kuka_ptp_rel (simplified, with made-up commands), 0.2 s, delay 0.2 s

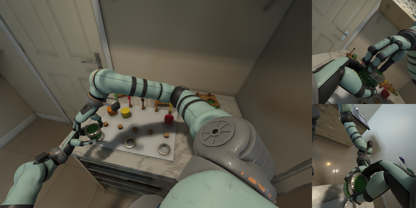R joints 50 50 -35 110 111 -90 8, 439 -119 183, 0 0 -100, 25 97 0, 52, tips 13 4 105, 18 68 105, 4 69 106. L joints 38 14 -39 78 125 -45 21, 440 -123 148, -50 -86 -3, -86 50 0, 44, tips 13 -10 105, 17 -67 105, 3 -66 106. Torso joints 332. Base. Head -48 41. Camera 74 -64 588, 48 -56 -68, -74 -67 4

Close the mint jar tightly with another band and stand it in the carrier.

R: PTP_REL {A1 0.10, A2 -0.10, A3 -0.05, A4 -0.21, A5 0.32, A6 -0.12, A7 -0.44}
R: GRIP(36.6)
L: GRIP(48.7)
L: SET_thumb({thumb_x 0.3, thumb_y 2.3, thumb_z 0.0})
L: SET_index({index_x 0.0, index_y -3.0, index_z 0.0})
L: SET_middle({middle_x -0.1, middle_y -2.8, middle_z 0.1})
